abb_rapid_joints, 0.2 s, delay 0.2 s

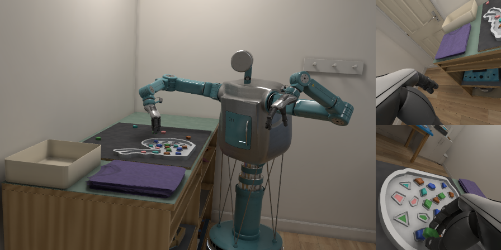R joints 113 50 -106 86 126 -58 -52, 554 -217 933, -1 -1 -100, 23 97 -1, 14, tips 16 31 124, 24 59 126, 7 60 126. L joints 114 104 -66 126 95 -87 23, 370 441 1080, 0 0 -100, -100 0 0, 96, tips 15 12 123, 21 -106 124, 4 -106 125. Torso joints 227. Base. Camera 1696 1480 1406, -61 -76 -21, -79 62 5
T_ROB_R: MoveAbsJ [112.9,50.3,-106.2,86.4,126.2,-58.0,-52.0], vmax, fine, tool0;
T_ROB_R: g_MoveTo 13.8;
T_ROB_R: Set_thumb [15.6,31.0,124.2];
T_ROB_R: Set_index [24.0,59.4,125.8];
T_ROB_R: Set_middle [6.6,60.1,125.8];
T_ROB_L: MoveAbsJ [114.1,103.7,-66.3,126.1,94.5,-86.7,23.4], vmax, fine, tool0;
T_ROB_L: g_MoveTo 96.0;
T_ROB_L: Set_thumb [15.2,12.0,123.1];
T_ROB_L: Set_index [21.2,-105.7,124.2];
T_ROB_L: Set_middle [4.1,-106.2,125.3];
Set_torso [226.8];
Set_base [0.0,0.0,0.0];

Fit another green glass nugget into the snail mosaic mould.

T_ROB_R: MoveAbsJ [109.2,39.9,-103.5,78.0,130.4,-63.3,-63.7], vmax, fine, tool0;
T_ROB_R: g_MoveTo 0.0;
T_ROB_R: Set_thumb [15.6,34.8,122.9];
T_ROB_R: Set_index [23.7,57.8,125.4];
T_ROB_R: Set_middle [6.4,57.5,124.9];
T_ROB_L: MoveAbsJ [113.9,103.9,-66.7,126.2,94.3,-86.2,23.4], vmax, fine, tool0;
Set_torso [228.9];
Set_base [0.0,0.1,0.0];
